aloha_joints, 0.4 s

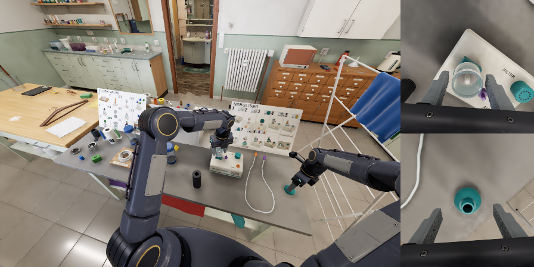R joints 18 32 1 95 -26 50 -48, 472 -361 65, 0 0 -100, 72 -69 0, 77. L joints -17 50 9 75 -28 67 67, 541 33 122, 0 0 -100, 50 -87 0, 55. Torso joints 469. Base. Head 14 43. Camera 54 19 708, 71 18 -68, 25 -97 0
[-0.294, 0.874, 0.162, 1.300, -0.492, 1.165, 1.165, 0.50, 0.320, 0.557, 0.009, 1.651, -0.446, 0.868, -0.840, 0.70, 0.469, 0.000, 0.000, 0.000, 0.249, 0.751]

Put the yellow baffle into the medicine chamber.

[-0.301, 0.858, 0.165, 1.284, -0.484, 1.197, 1.157, 0.57, 0.320, 0.556, 0.009, 1.652, -0.446, 0.868, -0.840, 0.70, 0.469, 0.000, 0.000, 0.000, 0.248, 0.751]
